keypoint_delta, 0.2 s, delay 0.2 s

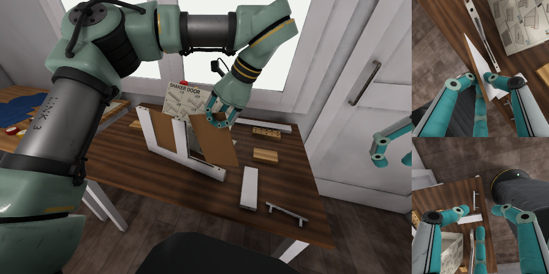R 352 210 181, 0 100 0, -84 0 -54, 45, tips 0 -31 146, 27 16 146, -26 15 146. L 27 239 377, -35 91 21, 44 -3 90, 1, tips 0 14 146, 5 -2 145, -5 -2 144. Base. Head 16 38. Camera 548, 0 62 79, 100 0 0

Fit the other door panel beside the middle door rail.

R500500500496500498504500502i500500500m500500500 L573563496456457549439461516t500478487i475513479m524513481 B500500500
